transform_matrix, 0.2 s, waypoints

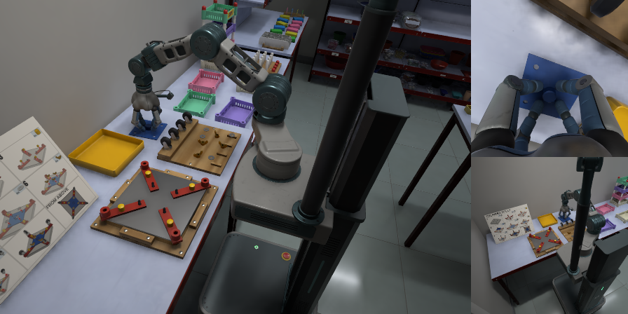R 618 -163 11, 0 0 -100, 33 94 0, 39, tips 0 -29 157, 29 0 157, 0 29 157, -29 0 157. Base. Camera 24 777 754, 17 -75 -63, -95 -29 9
matrix: -0.945 0.328 -0.001 0.618 0.328 0.945 0.000 -0.163 0.001 0.000 -1.000 0.011; gripper: 0.039; thumb: 0.000 -0.029 0.157; index: 0.029 0.000 0.157; middle: 0.000 0.029 0.157; ring: -0.029 0.000 0.157
base: 0.000 0.000 0.000

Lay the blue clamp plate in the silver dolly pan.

matrix: -0.945 0.328 -0.001 0.618 0.328 0.945 0.000 -0.164 0.001 0.000 -1.000 0.011; gripper: 0.031; thumb: 0.000 -0.025 0.157; index: 0.025 0.000 0.157; middle: 0.000 0.025 0.157; ring: -0.025 0.000 0.157
